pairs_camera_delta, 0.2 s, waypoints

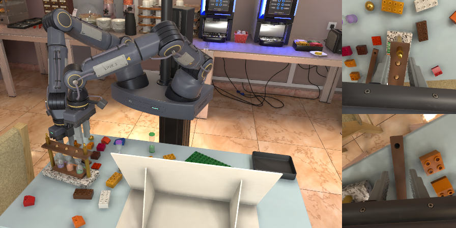R -442 145 1191, -3 88 48, 54 -39 74, 35. L -304 81 969, -3 88 48, -34 44 -83, 30. Base. Camera 742, 3 -88 -48

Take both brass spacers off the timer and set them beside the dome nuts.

R: position x=-2 y=-39 z=-26 rotation rx=+0.0 ry=-2.0 rz=-0.6 | L: position x=+0 y=+0 z=+0 rotation rx=-0.1 ry=+0.0 rz=+0.1 | base forward=+0 left=+0 turn_left=+0.0
